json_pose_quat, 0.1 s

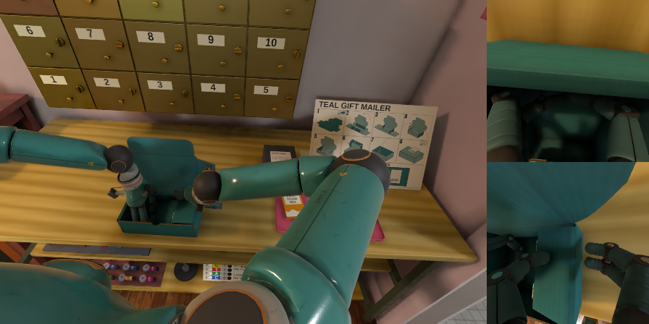R 513 -94 59, 50 28 -82, 7 -96 -29, 47, tips 0 -34 131, 12 31 131, -12 31 131. L 487 49 0, -3 -17 -99, 100 1 -3, 9, tips 0 13 126, 12 -14 126, -12 -13 130. Base. Camera 28 -230 651, 75 0 -66, 3 -100 4
{"right": {"position": [0.513, -0.094, 0.059], "rotation": [0.148, -0.953, 0.005, -0.262], "gripper": 0.047, "thumb": [0.000, -0.034, 0.131], "index": [0.012, 0.031, 0.131], "middle": [-0.012, 0.031, 0.131]}, "left": {"position": [0.487, 0.049, 0.000], "rotation": [0.049, 0.699, 0.710, -0.069], "gripper": 0.009, "thumb": [0.000, 0.013, 0.126], "index": [0.012, -0.014, 0.126], "middle": [-0.012, -0.013, 0.130]}, "base": [0.000, 0.000, 0.000]}

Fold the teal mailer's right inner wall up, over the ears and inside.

{"right": {"position": [0.513, -0.093, 0.054], "rotation": [0.118, -0.957, 0.010, -0.266], "gripper": 0.026, "thumb": [0.000, -0.022, 0.130], "index": [0.012, 0.019, 0.131], "middle": [-0.012, 0.019, 0.131]}, "left": {"position": [0.486, 0.049, -0.009], "rotation": [0.049, 0.700, 0.709, -0.071], "gripper": 0.011, "thumb": [0.000, 0.014, 0.128], "index": [0.012, -0.015, 0.130]}}
